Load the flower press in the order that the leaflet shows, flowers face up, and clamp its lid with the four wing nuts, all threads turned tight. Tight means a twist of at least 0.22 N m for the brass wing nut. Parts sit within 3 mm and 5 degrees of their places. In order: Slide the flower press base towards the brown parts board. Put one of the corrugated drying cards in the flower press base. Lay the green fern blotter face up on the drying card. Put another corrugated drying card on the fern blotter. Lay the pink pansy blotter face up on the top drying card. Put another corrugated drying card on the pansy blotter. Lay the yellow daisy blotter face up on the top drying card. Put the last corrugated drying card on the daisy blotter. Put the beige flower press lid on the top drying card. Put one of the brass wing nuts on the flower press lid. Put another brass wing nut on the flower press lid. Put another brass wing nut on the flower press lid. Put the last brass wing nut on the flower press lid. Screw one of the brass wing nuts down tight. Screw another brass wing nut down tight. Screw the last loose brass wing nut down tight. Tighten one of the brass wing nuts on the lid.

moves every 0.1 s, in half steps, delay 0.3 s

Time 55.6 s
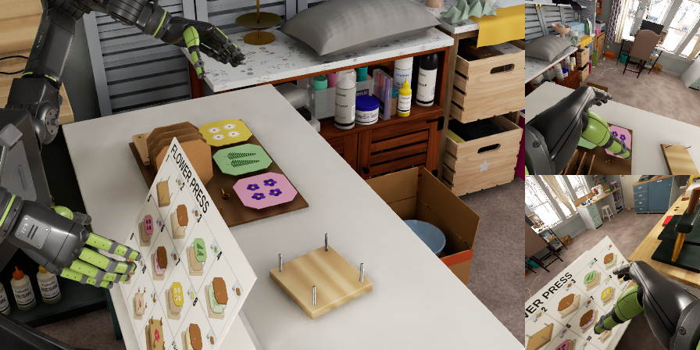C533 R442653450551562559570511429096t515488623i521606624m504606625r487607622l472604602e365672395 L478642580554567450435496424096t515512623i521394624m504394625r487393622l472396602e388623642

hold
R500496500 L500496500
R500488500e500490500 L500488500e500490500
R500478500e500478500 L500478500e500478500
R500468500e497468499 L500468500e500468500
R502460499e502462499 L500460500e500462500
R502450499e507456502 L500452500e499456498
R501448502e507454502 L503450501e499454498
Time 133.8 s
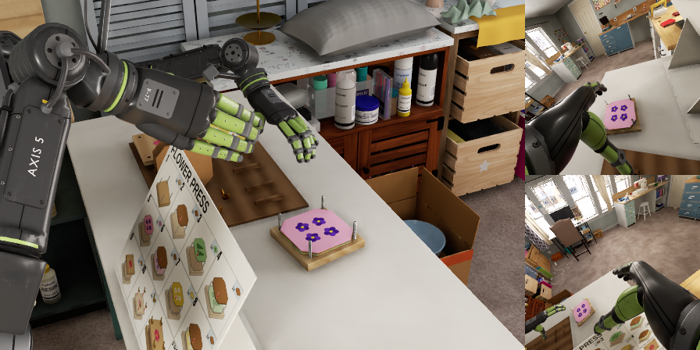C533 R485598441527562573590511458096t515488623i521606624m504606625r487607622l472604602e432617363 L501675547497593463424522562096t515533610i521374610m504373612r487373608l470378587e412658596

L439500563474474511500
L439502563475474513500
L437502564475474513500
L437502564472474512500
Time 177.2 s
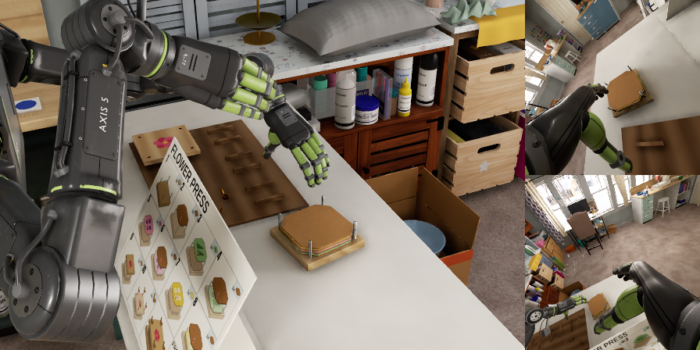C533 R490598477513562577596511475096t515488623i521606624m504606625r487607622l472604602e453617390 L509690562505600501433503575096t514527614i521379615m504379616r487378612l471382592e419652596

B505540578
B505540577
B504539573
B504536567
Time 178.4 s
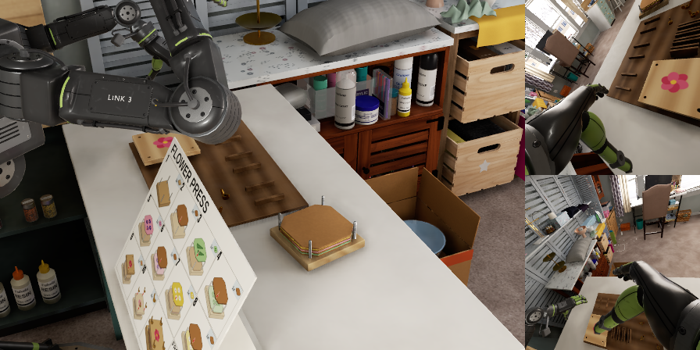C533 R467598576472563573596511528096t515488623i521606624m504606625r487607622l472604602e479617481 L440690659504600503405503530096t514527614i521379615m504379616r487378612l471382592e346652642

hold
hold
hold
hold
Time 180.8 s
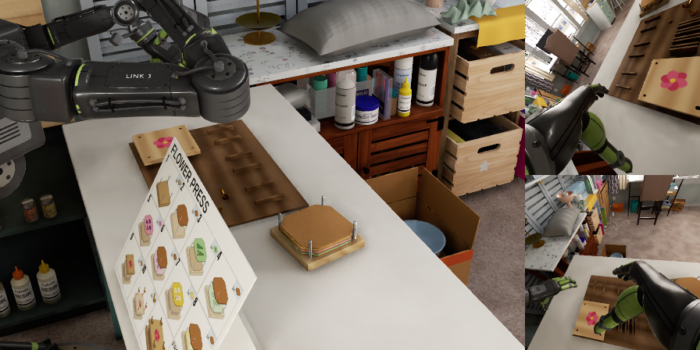C533 R458642601473580554596519520096t515488623i521606624m504606625r487607622l472604602e483618505 L441690658504600503405503530096t514527614i521379615m504379616r487378612l471382592e346651642

R466586505487494487500e496492550
R470584498487494487500e495496548
R475574494489494487500e494496544
R479566488489492487500e494498538
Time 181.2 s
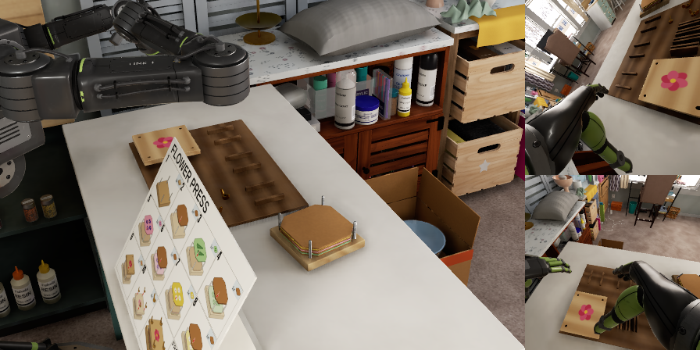C533 R450666603479588543597512523096t515488623i521606624m504606625r487607622l472604602e483617516 L441690658504600503405503531096t514527614i521379615m504379616r487378612l471382592e346652642

R485556486490492489500e492498532
R487546486492494490500e494496527
R489538487495496491500e494496525
R494528489496496493500e496492518
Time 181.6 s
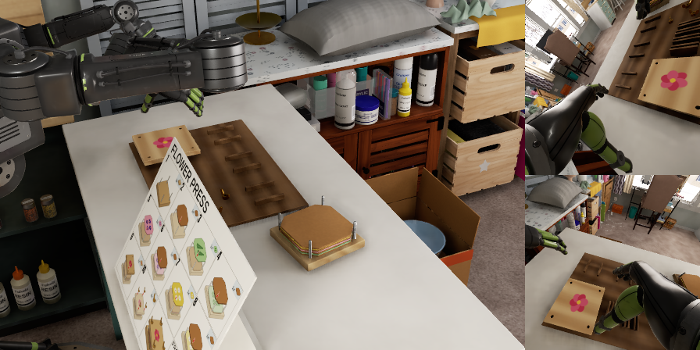C533 R447679601484592536596506526096t515488623i521606624m504606625r487607622l472604602e482617524 L441690658504600503405503530096t514527614i521379615m504379616r487378612l471382592e346652642

R496518493496496495500e498498511
R498506494e496498508
R497502497
hold
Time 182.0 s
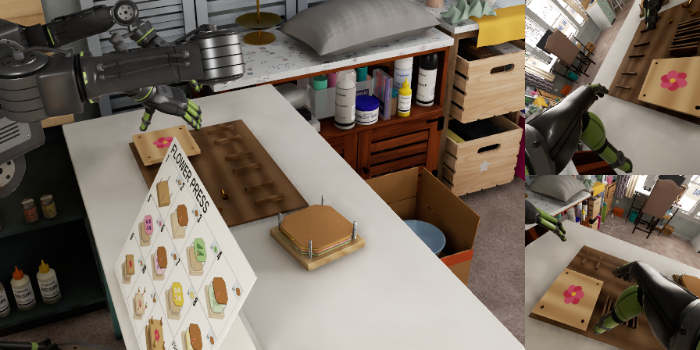C533 R446685599488594532596502529096t515488623i521606624m504606625r487607622l472604602e480616528 L441690658504600503405503530096t514527614i521379615m504379616r487378612l471382592e346652642

hold
hold
hold
hold
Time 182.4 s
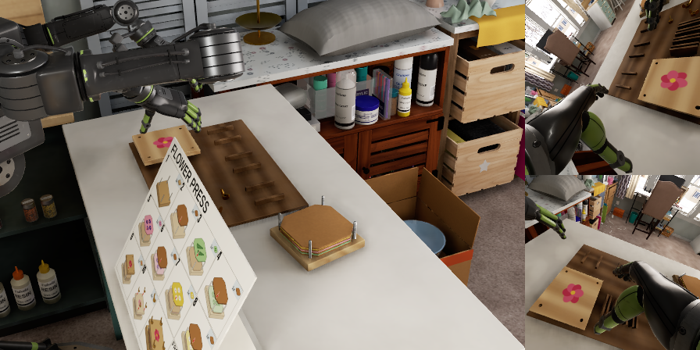C533 R446686599488594532596502530096t515488623i521606624m504606625r487607622l472604602e480615529 L441690658504600503405503530096t514527614i521379615m504379616r487378612l471382592e346652642

R497496499
R497496497
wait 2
R500504500 L497498497498496501500
R500514500 L494500494496492499500
R497530499 L490502489489488499500
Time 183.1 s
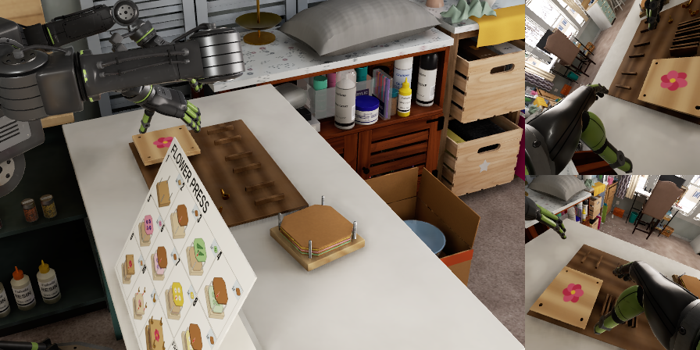C533 R446686599488594532596502530096t515488623i521606624m504606625r487607622l472604602e480615529 L441690658504600503405503530096t514527614i521379615m504379616r487378612l471382592e346652642

R497542499 L487502486485482501500
R497548499 L485502482481476500500
R497546499502500499500e495528510 L485504480479472501500
R497534499e496520508 L484506478477472501500
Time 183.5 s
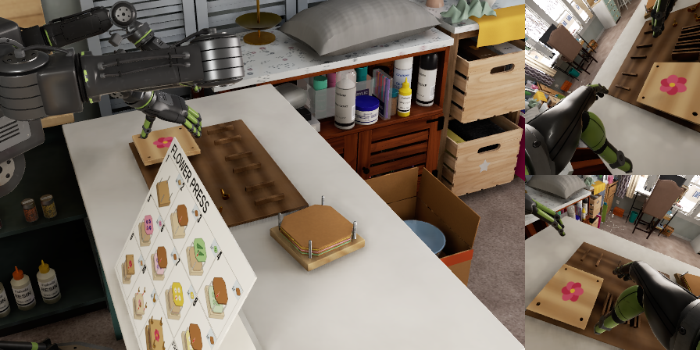C533 R446692599488594532595502530096t515488623i521606624m504606625r487607622l472604602e480620529 L439691656503600496402504521096t514527614i521379615m504379616r487378612l471382592e344654642

R499520498e497510505 L482504477477472501500
R499508498e499504503 L482504477477472499500
L482506477477470501500
L482504479479470501500
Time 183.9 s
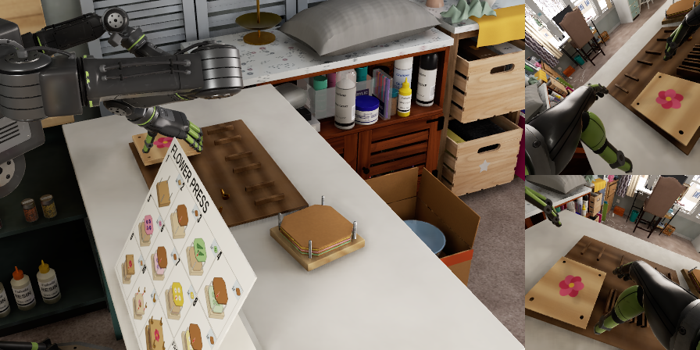C533 R446700599488594532595502530096t515488623i521606624m504606625r487607622l472604602e479624531 L436692651505598479400505497096t514527614i521379615m504379616r487378612l471382592e338658641

L484504478479472501500
L484512478479474501500
L484516478479476501500
L485520482483480499500
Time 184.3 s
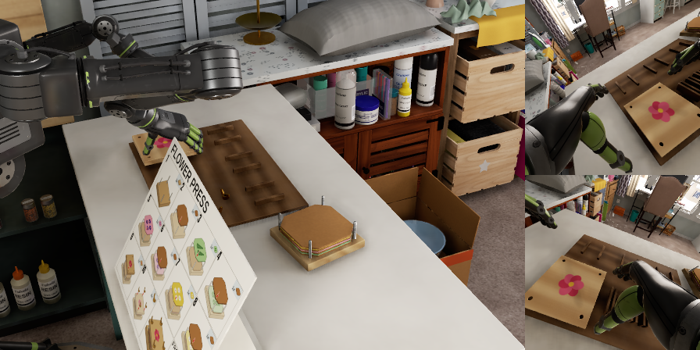C533 R446700599488594532595502530096t515488623i521606624m504606625r487607622l472604602e479624531 L433693647510594466403502477096t514527614i521379615m504379616r487378612l471382592e331663640

L489524487489486499500
L493524492494492500500
L497520497
L499510498
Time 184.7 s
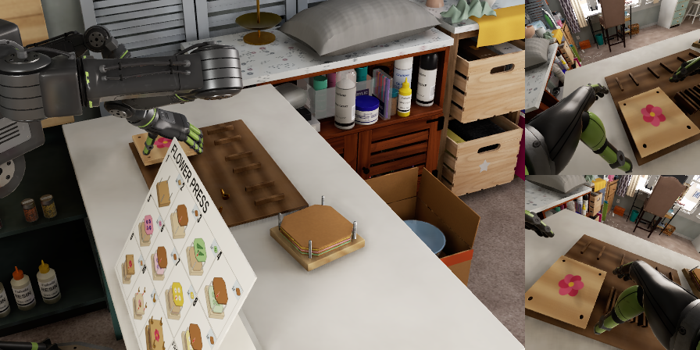C533 R446700599488594532595502530096t515488623i521606624m504606625r487607622l472604602e479624531 L430698643516589457407498463096t514527614i521379615m504379616r487378612l471382592e327668637

hold
hold
R497498499
hold
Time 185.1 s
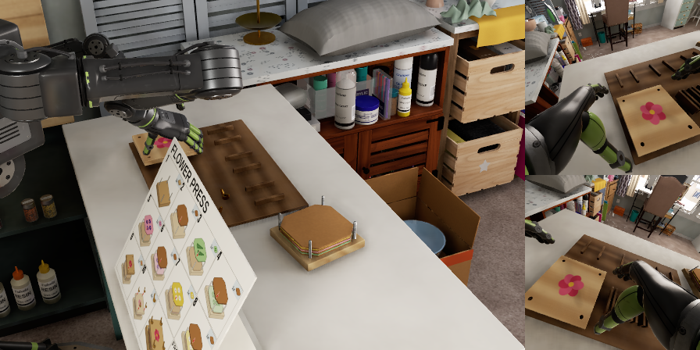C533 R446700599488594532595502530096t515488623i521606624m504606625r487607622l472604602e479624531 L430701642516588456408498462096t514527614i521379615m504379616r487378612l471382592e326669636

L499498498
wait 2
Lt501500500
Lt501497503i500504503m500502502r500501501
Lt502493505i500508506m500507505r500504503l500502502
Lt500489507i500513508m500512508r500510507l500507506
Lt499488506m500513507r500508506l500511509
Lt501492504i500507504r500508505l500508506
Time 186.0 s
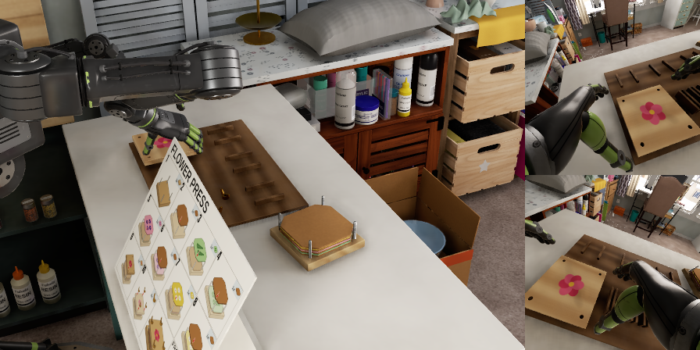C533 R446700599488594532595502530096t515488623i521606624m504606625r487607622l472604602e479624531 L430701642516588456408498462096t515524617i521383618m504381618r487380613l471383592e326669636

Lt500496502m500504502r500507503l500504503
Ll501504502
hold
Lm500497499r499497499l498498499
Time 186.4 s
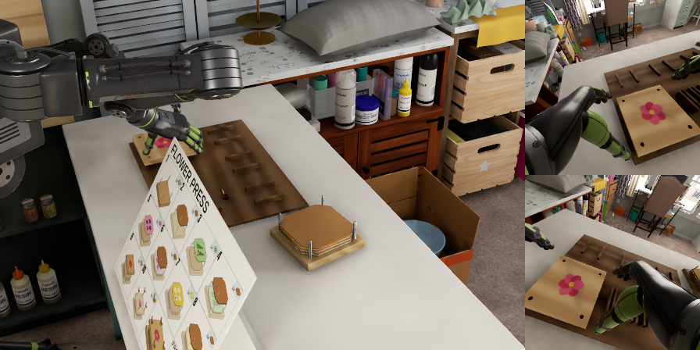C533 R446700599488594532595502530096t515488623i521606624m504606625r487607622l472604602e479624531 L430701642516588456408498462096t515512623i521395624m504393625r488392621l471393600e326669636

Lr498497499l498498499
Lm500497499r498497499
Lm500497499r499497499l498499500
Lm500497499r499497499l498499500
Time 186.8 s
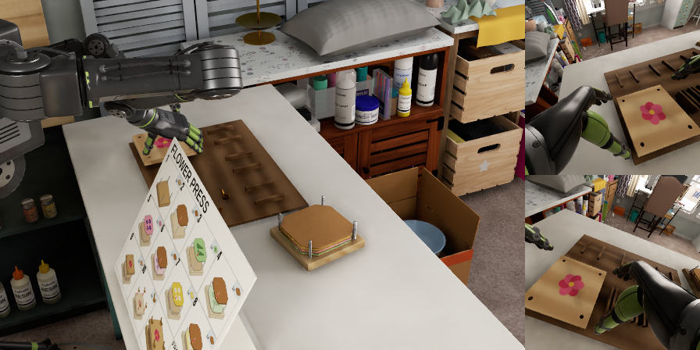C533 R446700599488594532595502530096t515488623i521606624m504606625r487607622l472604602e479624531 L430701642516588456408498462096t515512623i521396625m504391624r486390620l470393601e326669636

Lm500497499r500497499
Lm500497499r500497499l498499500
Lm500497499r500497499
Lm500497499r500497499
Lm500497499r499497499
Lm500497499r499497499l500499499
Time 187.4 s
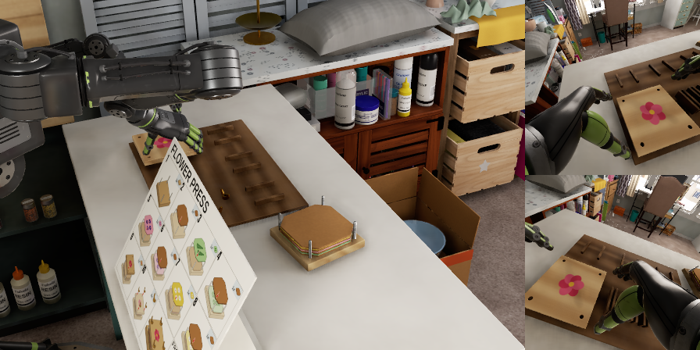C533 R446700599488594532595502530096t515488623i521606624m504606625r487607622l472604602e479624531 L430701642516588456408498462096t515512623i521396625m504387623r485386619l467392600e326669636

Lm500497499r500497499
Lm500497499r500497498
Rm500513496r498513495l497504497 Lm500497499r500497498l500499499
Rl496503498 Lm500497499r500497498
Rm501513496r497513495l496503498 Lm500497498r500497498l499498499
